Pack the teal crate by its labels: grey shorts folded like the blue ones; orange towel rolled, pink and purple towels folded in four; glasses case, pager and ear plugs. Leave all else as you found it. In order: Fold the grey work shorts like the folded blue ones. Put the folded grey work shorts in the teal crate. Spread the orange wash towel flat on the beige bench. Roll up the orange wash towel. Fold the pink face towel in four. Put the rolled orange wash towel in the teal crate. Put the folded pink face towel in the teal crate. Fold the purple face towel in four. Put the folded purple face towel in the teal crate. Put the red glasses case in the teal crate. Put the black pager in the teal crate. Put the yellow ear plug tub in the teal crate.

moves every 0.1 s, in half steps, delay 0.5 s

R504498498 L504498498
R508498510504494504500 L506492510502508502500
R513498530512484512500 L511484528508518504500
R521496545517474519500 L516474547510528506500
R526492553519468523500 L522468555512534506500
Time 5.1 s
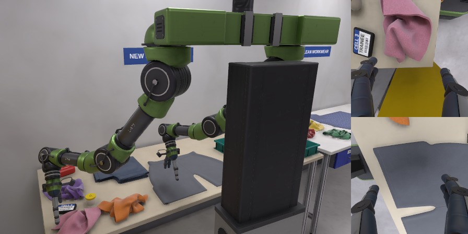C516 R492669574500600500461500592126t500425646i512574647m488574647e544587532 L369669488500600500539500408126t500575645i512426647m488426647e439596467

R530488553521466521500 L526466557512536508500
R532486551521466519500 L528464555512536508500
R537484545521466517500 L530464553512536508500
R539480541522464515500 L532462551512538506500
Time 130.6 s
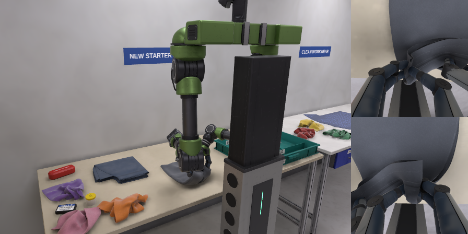C516 R540681603501598482586509551001t500492641i512509644m488511644e616614563 L520675586514599490585493553000t500506640i512490644m488490644e513614499

R517524473490500494500 L521532467490500494500
R517524473488502494500 L521532467490500494500
R517522473488502494500 L521532467490500494500
R517522473490500494500 L519530469490500494500
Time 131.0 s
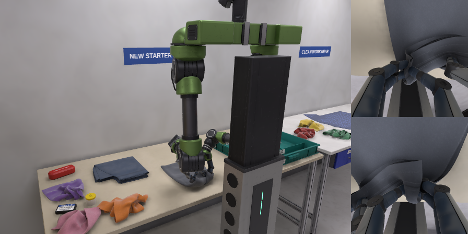C516 R543687597504597476586509550001t500492641i512509644m488511644e617614562 L524682580517597484585493553000t500506640i512490644m488490644e513613496

R513516480 L515522476
R508510488496500498500 L508512486496500496500
R504504494
hold
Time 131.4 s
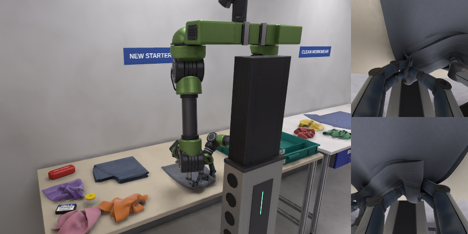C516 R546691593508595470587508549001t500492641i512509644m488511644e617614562 L527688574521595478584494553000t500506640i512490644m488490644e512613495

hold
hold
hold
L500500500
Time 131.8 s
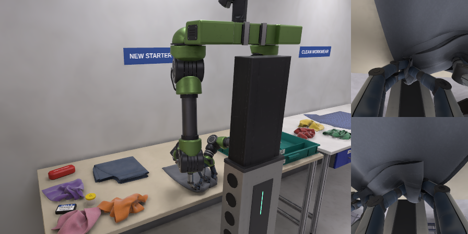C516 R548693590510594467587508549001t500492641i512509644m488511644e617614562 L529691571523594475584494553000t500506640i512490644m488490644e512613494

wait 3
R498488504506500504500 L496480508506500504500
R494472508514500506500 L492462514514500508500
R492460514518500511500 L487448520518500513500
R491454516522500513500 L487442522520500513500
R491452516522500513500 L487440522522500513500
R489452516522500513500 L485442524522500513500
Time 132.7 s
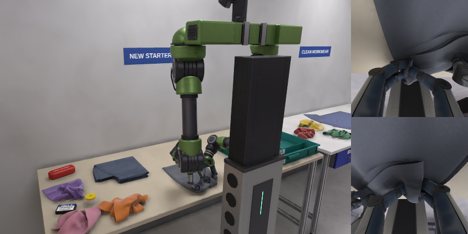C516 R548693590510594467587508549001t500492641i512509644m488511644e617614562 L529691571524594475584493553000t500506640i512490644m488490644e512613495

R487454520522500513500 L483446525522500513500
R485456524520500513500 L483452529520500513500
R485458526520500513500 L481456531520500513500
R483460525520500513500 L481458531520500513500
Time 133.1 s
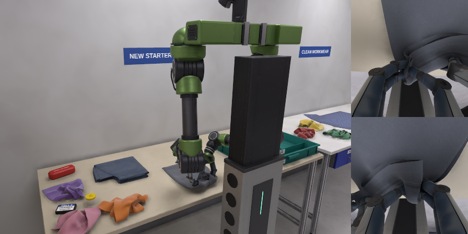C516 R546687592504597476586508550001t500492641i512509644m488511644e621613560 L527683574518597484585493553000t500506640i512490644m488490644e512612491

R485462526520500513500 L481458531522500513500
R485462526522500513500 L481458531522500513500
R485462526522500513500 L481458531522500513500
R483460525522500513500 L481458531520500513500
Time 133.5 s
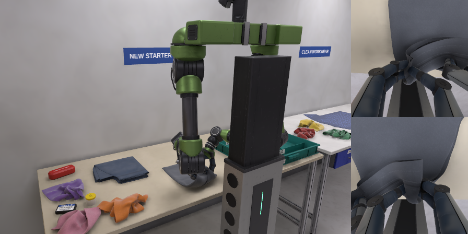C516 R544680596498599487586509551001t500492641i512509644m488511644e625611557 L524675579511599495585493552000t500506640i512490644m488490644e512611488

R483462525520500513500 L481458531520500513500
R483462525520500513500 L479458533522500513500
R483462525520500513500 L479460531522500513500
R485464524520500513500 L481460531520500513500
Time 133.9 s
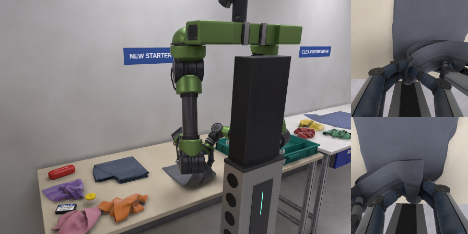C516 R541673601490599500585509552001t500492641i512509644m488511644e627610555 L520667585503600508586493551000t500506640i512490644m488490644e512610486

R489472518 L487472522514498508500
R496484510508500506500 L494482512
L496494504504500502500
R500498500
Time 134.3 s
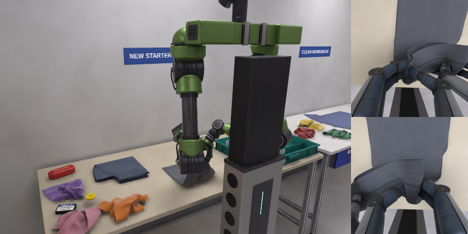C516 R538667605484598510584509553001t500492641i512509644m488511644e628610554 L517661590497598518586493550000t500506640i512490644m488490644e512610486

R500500498502500500500
R500500498
hold
hold
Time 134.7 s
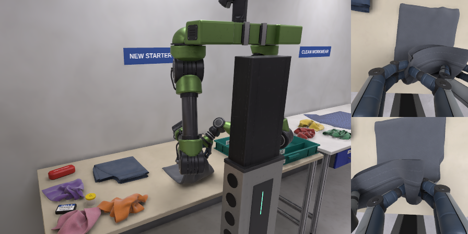C516 R537663608479596517584509554001t500492641i512509644m488510644e630609553 L515657594492596525586494550000t500506640i512490644m488490644e512610485

R490498512 L490498514
R479496525502500502500 L477496529502500502500
R471494537 L467496543
R467494541502500502500 L462496547504500502500
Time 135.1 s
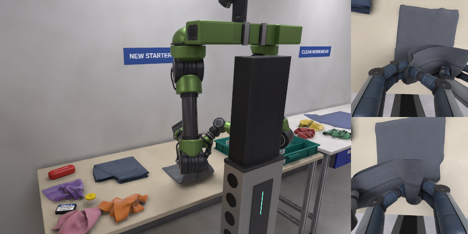C516 R536663608479596518584508554001t500492641i512509644m488510644e630609553 L515657594492596526586494550000t500506640i512490644m488490644e512610485

R465494541504500502500 L462496549
R467496541 L462496547504500502500
R467494541504500502500 L462496547
R467494539504500502500 L462496547504500502500
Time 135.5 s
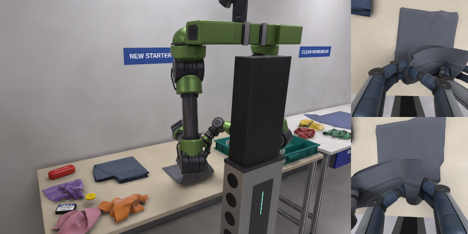C516 R534663611478596518584509554001t500492641i512509644m488510644e627611555 L512657598492596526586494550000t500506640i512490644m488490644e513611489

R467494539 L462496547504500502500
R467494541504500502500 L462498547
R467504541 L462506547
R467512541498500500500 L462516549500500500500
